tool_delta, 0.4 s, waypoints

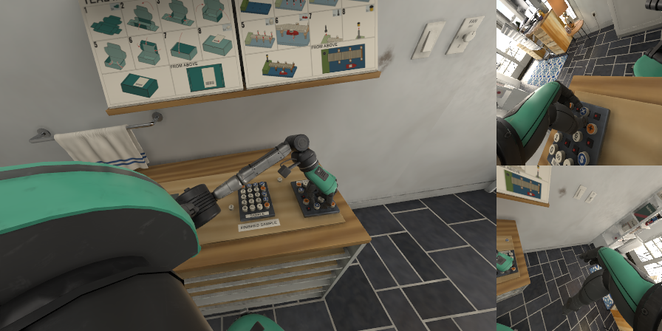R 337 3 170, 0 100 0, 68 0 74, 96, tips 15 -12 123, 21 106 124, 4 106 125, -13 107 122, -28 104 102. L 184 483 346, 0 100 1, -78 -1 63, 9, tips 16 -31 124, 16 -64 125, 7 -45 63, -10 -43 56, -22 -42 51. Base. Head 43 34. Camera 1284, -7 65 76, 99 10 0

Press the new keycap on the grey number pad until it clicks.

R500500500 L499514488490500499503t500503500i499498500m500501506r500502506l500502505 B500500500
